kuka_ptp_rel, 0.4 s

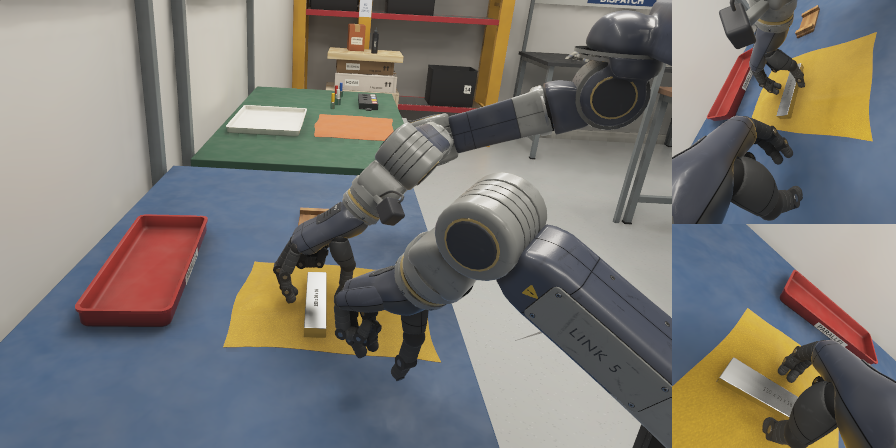R joints 15 67 -81 92 32 -86 70, 524 8 874, 0 0 -100, 100 2 0, 53, tips 15 13 124, 24 82 125, 6 81 125, -10 40 65, -22 39 58. L joints 65 53 -69 112 70 -83 -15, 439 188 911, 0 -1 -100, -66 76 -1, 35, tips 15 -22 124, 24 -72 126, 6 -72 125, -10 -40 66, -21 -39 60. Torso joints 528. Base. Camera 490 661 1279, 2 -91 -41, -100 -4 5

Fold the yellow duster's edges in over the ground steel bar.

R: PTP_REL {A1 12.48, A2 3.19, A3 2.03, A4 -0.40, A5 18.03, A6 16.21, A7 -35.18}
R: GRIP(32.5)
R: SET_thumb({thumb_x 0.1, thumb_y 4.9, thumb_z 0.2})
R: SET_index({index_x 0.0, index_y -7.4, index_z -0.1})
R: SET_middle({middle_x 0.0, middle_y -6.5, middle_z 0.4})
R: SET_ring({ring_x 0.0, ring_y 0.5, ring_z 0.6})
R: SET_little({little_x 0.4, little_y -0.3, little_z 0.7})
L: PTP_REL {A1 -12.14, A2 4.82, A3 3.05, A4 -14.59, A5 5.16, A6 2.63, A7 -9.93}
